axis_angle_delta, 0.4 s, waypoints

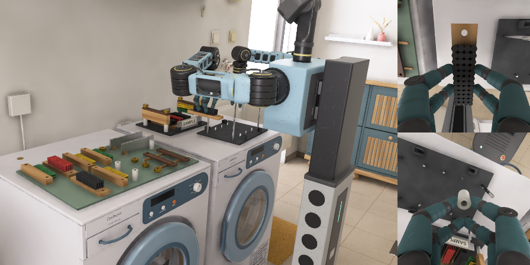R 412 -190 1017, 0 0 -100, -39 92 0, 13, tips 19 -14 130, 19 15 130, -19 6 127, -19 -6 127. L 451 -7 1019, 0 0 -100, 5 -100 0, 28, tips 19 22 130, 19 -22 131, -19 -22 131, -19 22 131. Base. Camera -485 1293 1420, 57 -77 -30, -79 -61 6

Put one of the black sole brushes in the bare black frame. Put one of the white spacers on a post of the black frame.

right position: 0.1 0.0 0.0; rotation: -0.97 0.26 -0.01 0.1; gripper: 0.0; thumb: 0.0 1.3 -0.5; index: 0.0 -2.3 -1.1; middle: 0.0 -1.1 -0.6; ring: 0.0 1.1 -0.6
left position: 0.1 0.0 0.0; gripper: 1.4; thumb: 0.0 -1.3 -0.4; index: 0.0 2.3 -0.8; middle: 0.0 2.3 -0.8; ring: 0.0 -2.3 -0.9
base: 0.0 -9.5 -0.1
